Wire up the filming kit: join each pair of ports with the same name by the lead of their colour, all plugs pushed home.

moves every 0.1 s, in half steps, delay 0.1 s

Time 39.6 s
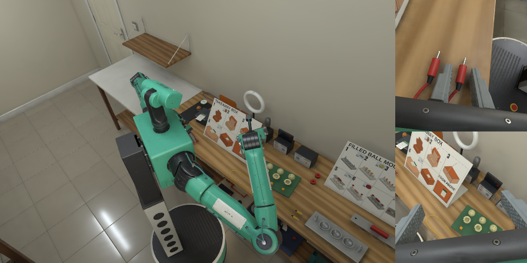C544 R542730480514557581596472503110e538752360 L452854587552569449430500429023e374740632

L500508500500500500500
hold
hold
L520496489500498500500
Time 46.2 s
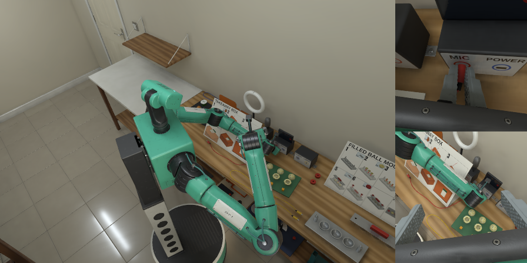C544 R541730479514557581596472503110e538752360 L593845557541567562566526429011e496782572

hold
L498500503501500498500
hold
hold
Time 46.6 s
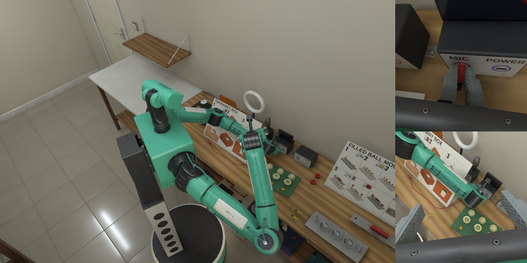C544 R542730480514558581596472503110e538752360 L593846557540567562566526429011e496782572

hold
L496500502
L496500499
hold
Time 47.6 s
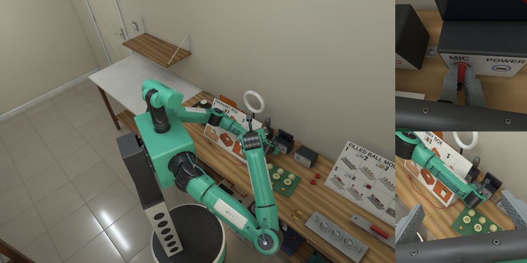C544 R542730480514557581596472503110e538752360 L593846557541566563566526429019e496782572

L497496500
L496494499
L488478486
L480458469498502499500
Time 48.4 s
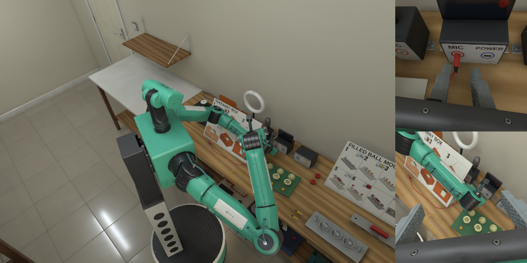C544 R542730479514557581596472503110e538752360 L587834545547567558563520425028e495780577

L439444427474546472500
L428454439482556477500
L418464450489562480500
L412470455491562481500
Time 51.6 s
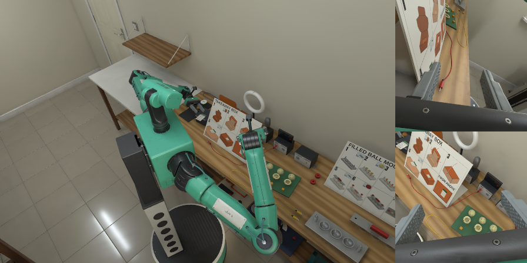C544 R542730480514558581596472503110e538752360 L471804620553525419432455442053e374735632

L565538546
L555534526e551548511
L533520509
hold
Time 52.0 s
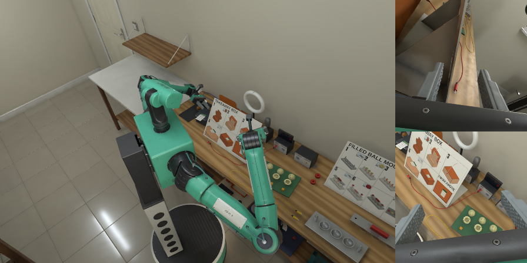C544 R542730480514558580596472503110e538752360 L482811631554524419436449442050e384748635

hold
hold
hold
hold
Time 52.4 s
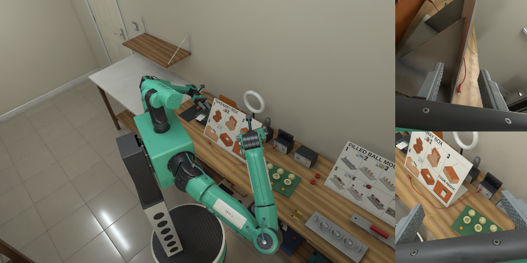C544 R541730480514558581596472503110e538752360 L483812631554524419436450442050e385749635

hold
L502498494
hold
hold
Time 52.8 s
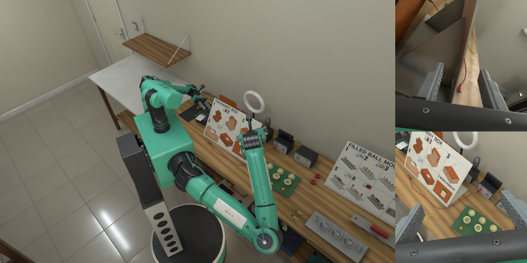C544 R542730480514558581596472503110e538752360 L484812631554524420436450442050e386749635

hold
L505500489500498500497
L512504476
L521508463500500500494
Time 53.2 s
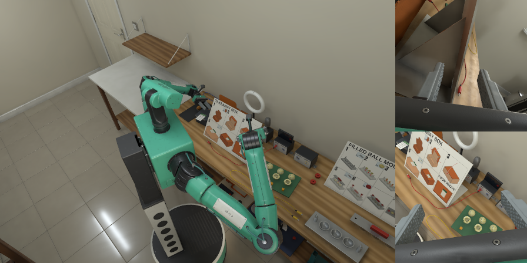C544 R542730480514558581596472503110e538752360 L485812630555524420436450442047e386749635

L527510455501500498489
L529510452
L529512452500500500494
L528512454
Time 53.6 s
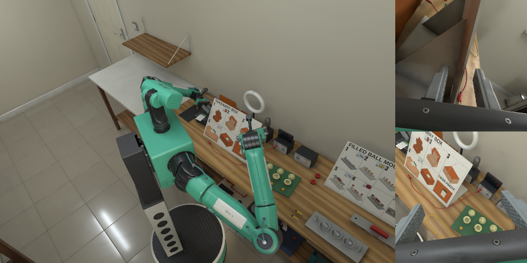C544 R542730480514558581596472503110e538752360 L490814622555524420436450441036e387751635

L527510458
L517504473
L505500489
hold
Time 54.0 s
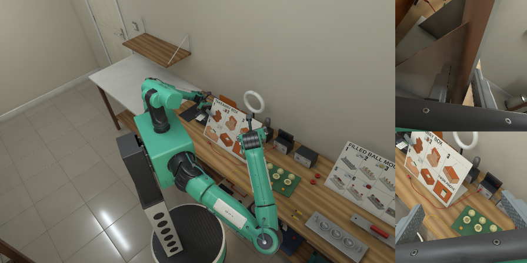C544 R542730480514558581596472503110e538752360 L496817614555524420436450442030e390754636

L497498498500500500470
hold
hold
hold
hold
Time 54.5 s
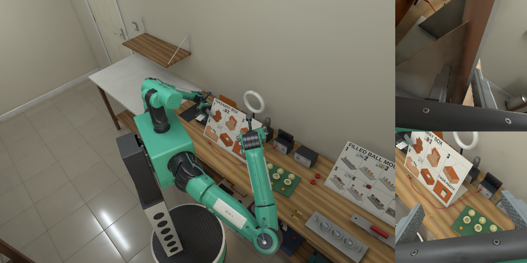C544 R542730480514558581596472503110e538752360 L496817614555524420437449442028e390754636

hold
hold
L498498499500500500500
hold
hold
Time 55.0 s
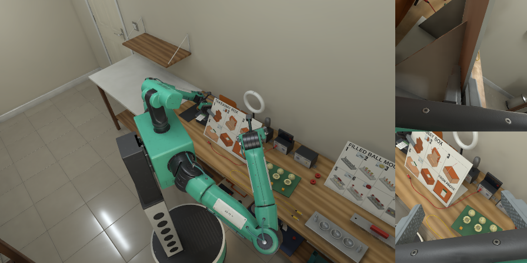C544 R542730480514558581596472503110e538752360 L496817614555524420436450441003e389754636

hold
hold
L497498500
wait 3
L495484494
L491466491
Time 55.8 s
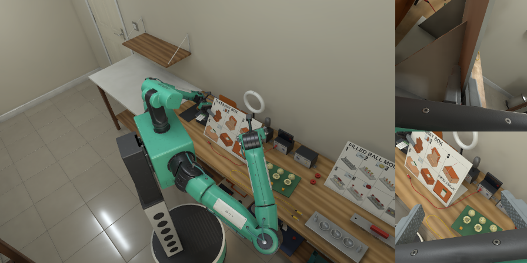C544 R542730480514558581596472503110e538752360 L495817614555524420436450441003e389754636

L485442490
L479422488
L467402491
L455386495
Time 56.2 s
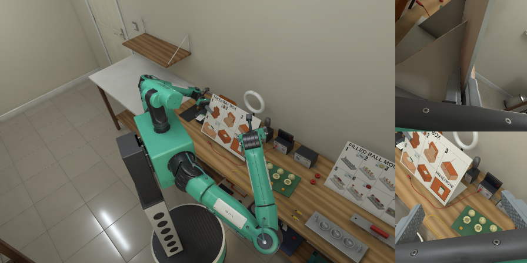C544 R542730480514558581596472503110e538752360 L492804612555525420437450441003e384747635

L451382497
L450382499
L447384506
L444384514497498498500
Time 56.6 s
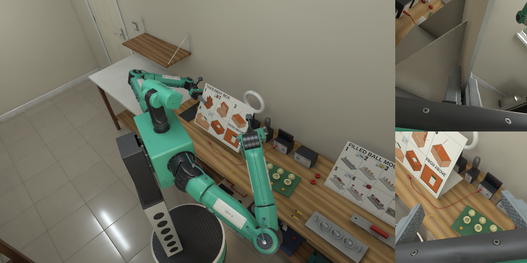C544 R542730480514558581596472503110e538752360 L481780612555525420437450441003e371732631

L441390525498490496500
L438394532498480496500
L434398542497476498500
L433404546498476499500e438452439
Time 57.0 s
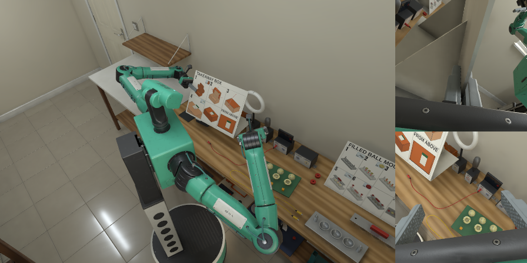C544 R542730480514558581596472503110e538752360 L467754620564524427444450434003e353714617

L435408554500476497500
L433408558500474497500
L431410557498474499500
L432410555498476499500
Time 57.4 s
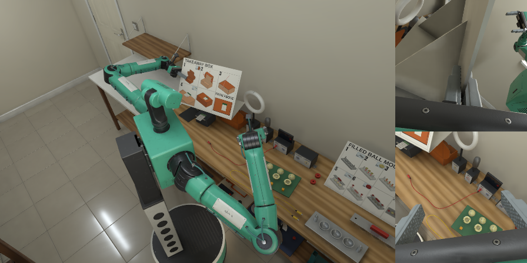C544 R542730480514558581596472503110e538752360 L454738631575525439456450426003e344707607

L445426544498480496500
L457444533498484496500
L478468517
L492486504500498497500
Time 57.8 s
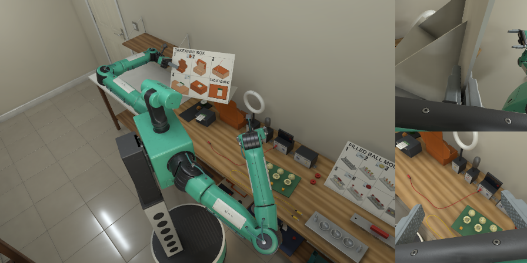C544 R542730480514558581596472503110e538752360 L443724640583525449466449421003e338701596

hold
hold
L498496496499500494500
hold
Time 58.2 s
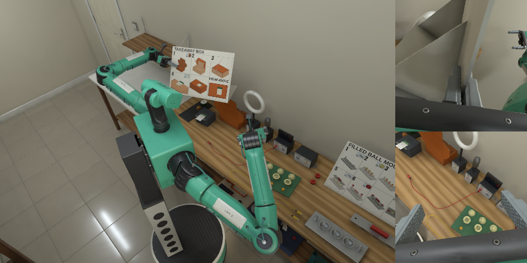C544 R542730480514558580596472503110e538752360 L443724640583525449466450420003e338701596

R497500498
R495502504502496501500
R488506516503488507500e509506511
R483508532503482510500e520508524
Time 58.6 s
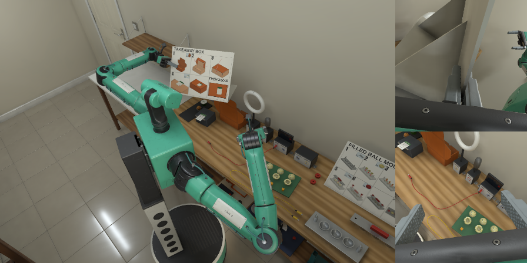C544 R541730481512557581596473505110e538753360 L443724640583524449466450420003e338701596

R474512543506474512500e523512533
R465514556510468517500e527518541
R458518566512464521500e531522549 L500496497498500496500
R451516576514460522500e538522564
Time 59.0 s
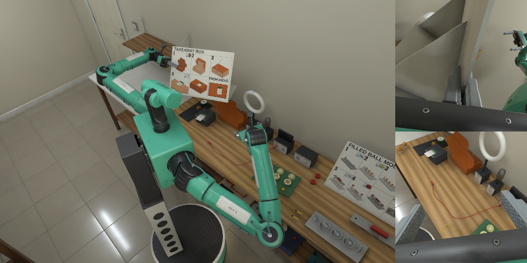C544 R535733492489553584596482523110e543755367 L443724640583524449466450420003e338701596

R445516586516458526500e541522570
R441518591518458530500e538520581 L497496498
R437522600520460534500e538522588
R436524604520466534500e535520596
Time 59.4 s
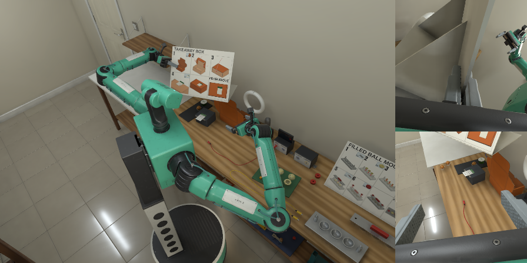C544 R524738511454538581586497550110e551759382 L443724640583524449466450421003e338702596

R433532612517472534500e534518605
R434542615514478532500e529510611
R433560616511486530500e523508614
R432578618504492525500e516506616
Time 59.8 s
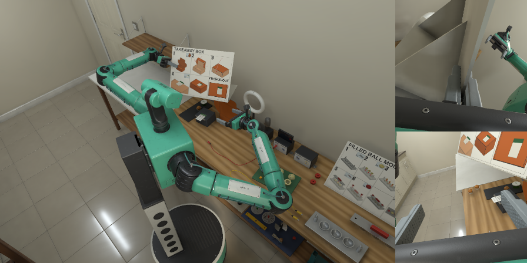C544 R510746536433515572574510567110e558763404 L443724640583524449466450421003e338702596

R431598615498498520500e510502617
R432616611492504511500e504496620
R434636600486510502500e498492614
R439650587483512493500e492486612
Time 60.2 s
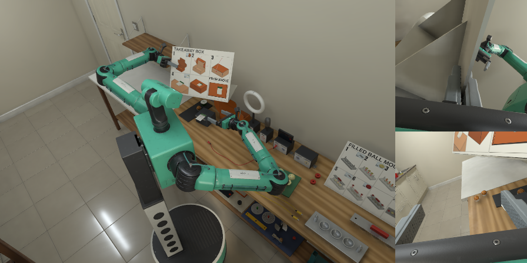C544 R496768561431508572571521567110e560763429 L443724640583524449466450421003e338702596

R447658568482512485500e487484606
R457664551479510478500e483482601
R469662534479510471500e480478594
R483652520480508466500e478478583
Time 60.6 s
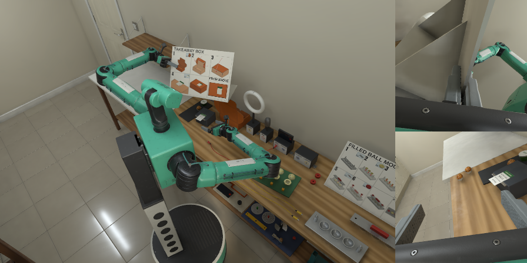C544 R486802576438526574578521558110e557762451 L443724640583524449466450421003e338702596

R493636510481506467500e476478576
R502620501483506468500
R506602495485504470500
R510580492488502472500
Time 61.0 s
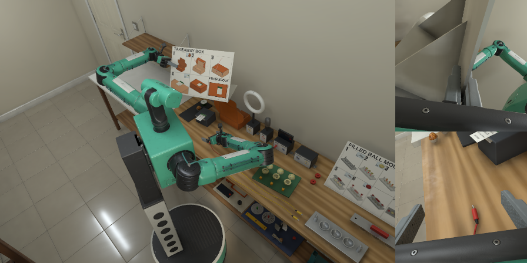C544 R485831578450548572584509553110e553759466 L443724640583524449466450421003e338701596

R512556494491502479500
R510538492493500485500
R503520492496500492500
R501504496
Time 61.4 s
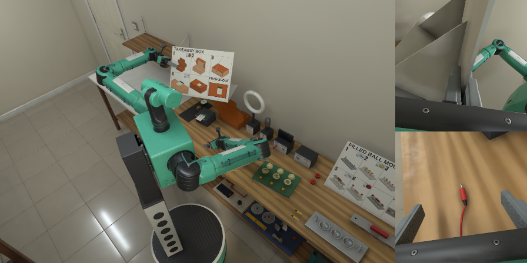C544 R487842577457558569585500552110e549756474 L443724640583524449466450421003e338701596

hold
hold
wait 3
R498496496
hold
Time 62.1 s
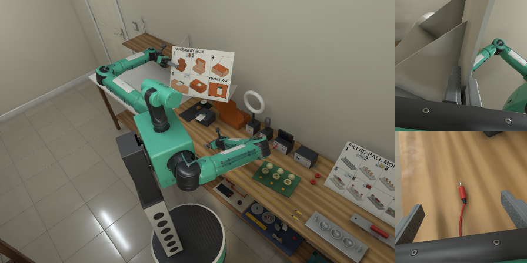C544 R487842577458559569585500552110e549755475 L443724640583524449466450421003e338701596

R498496496
hold
hold
R497502500500500500460
R495504504500500500460
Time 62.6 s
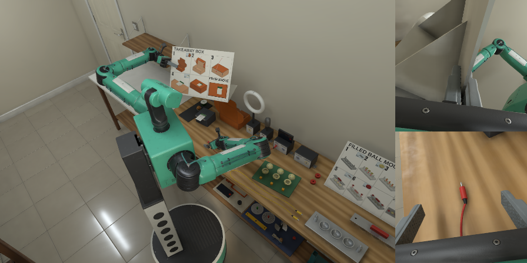C544 R487842577458559569585500552110e549755475 L443724640583524449466450421003e338701596

R494506505500500500460
R494506508500500500460
R493508510503500500460
R492512511503498500478
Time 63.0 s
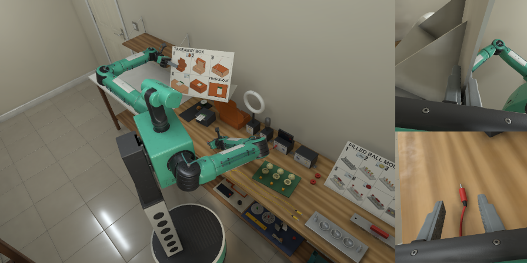C544 R486844579458559569585500552036e548756476 L443724640583524449466450421003e338701596

R486524524
R479532537
R478532531
R486524520
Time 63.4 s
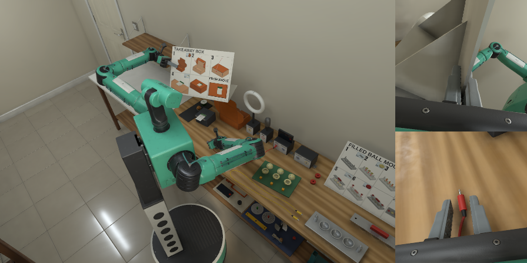C544 R482850585457558569585500553025e544762481 L443724640583524449466450421003e338701596

R494514505
R498508499
R501506496
R500504497
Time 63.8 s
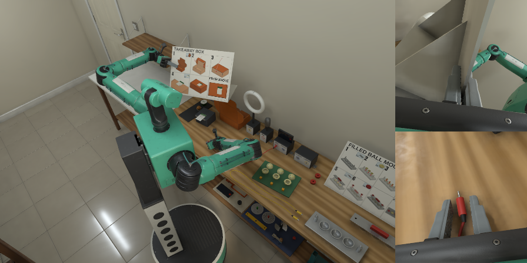C544 R482853587457558569585500553025e541766483 L443724640583524449466450421003e338701596

R498504499500500500475
hold
hold
hold
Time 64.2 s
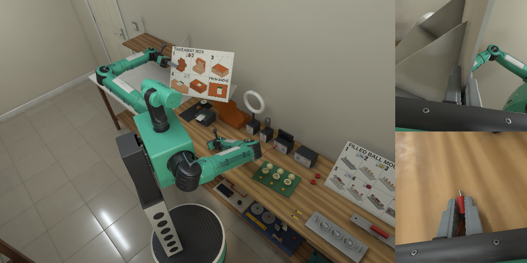C544 R482853587457558569585500553011e541767482 L443724640583524449466450421003e338701596

hold
hold
R515484493498510499500
R536462491498524499500
R562436488500538500500
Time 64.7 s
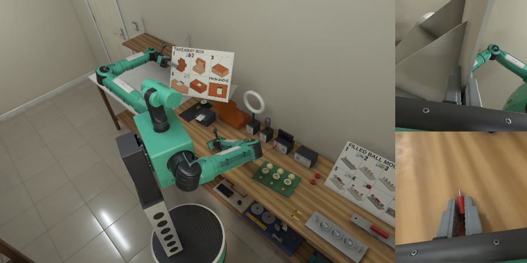C544 R485850586463559572589500546011e543763481 L443724640583524449466450421003e338701596

R581428482500548500500
R599440474500552500500
R609460474502554501500e533492443
R616480471502552501500e526514442
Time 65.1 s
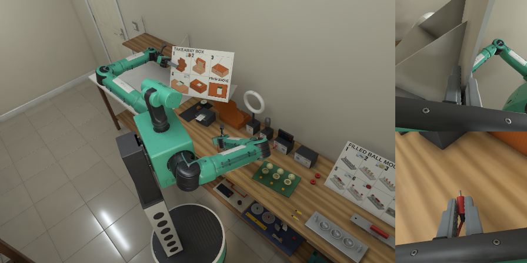C544 R502839582487559580599500516011e549756474 L443724640583524449466450421003e337701596

R620494469501552498500
R621500468501552498500
R618498468500552500500
R617498465500550500500
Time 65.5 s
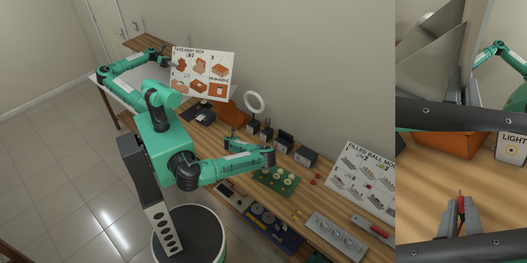C544 R528837576518558579598500478011e554759462 L443724640583524449466450421003e338701596

R620498465500550500500
R619500464500550497500
R615500469500550497500
R599512489500544500500
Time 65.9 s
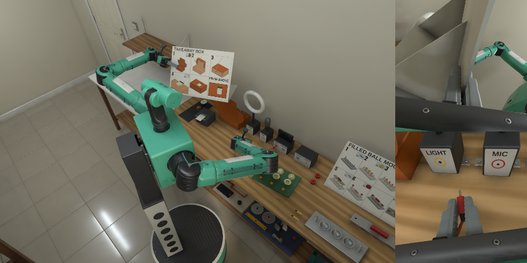C544 R553838569545559567583500444011e556761456 L443724640583524449466450421003e338701596

R576524510500536500500
R545532517501522498500
R516530512
R502520504
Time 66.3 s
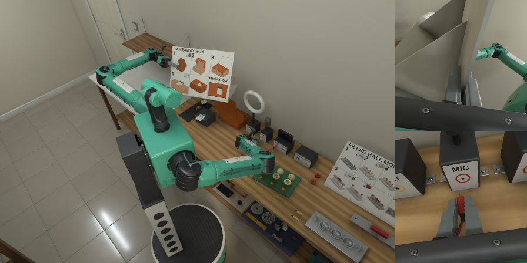C544 R567843571559558556569500427011e553766460 L443724640583524449466450421003e338701596

hold
hold
R497498498
hold
R503498500
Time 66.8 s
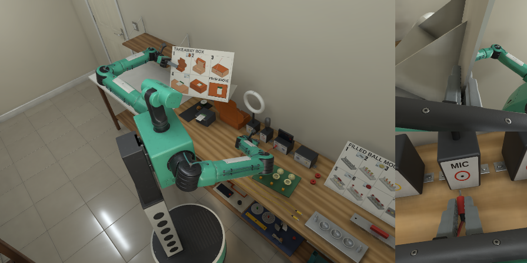C544 R567845571559558556569500428011e552768461 L443724640583524449466450421003e337701596

R507496500
R509496501500502500500
R506496502
R506496502
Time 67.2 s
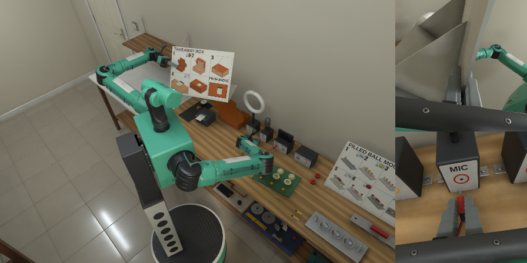C544 R569845572559558556569500427011e552768461 L443724640583524449466450421003e337701596

R509496501500502500500
R510496502
R509496501
R508496503
